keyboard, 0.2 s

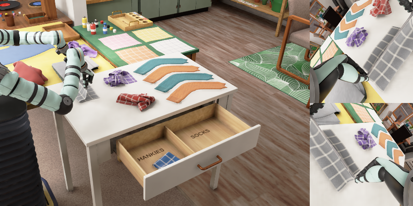R -350 910 1541, -20 97 -17, 72 26 65, 0, tips 12 35 106, 14 45 106, 5 38 53. L -473 910 1730, -23 97 -11, -88 -26 -39, 0, tips 12 -31 106, 15 -40 105, 6 -38 53. Base. Camera 1853, 1 55 84, 100 -2 0

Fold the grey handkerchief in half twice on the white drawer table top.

R> d11 f12 w8 k2 j2 L> d12 f11 w8 k1 q1 j3
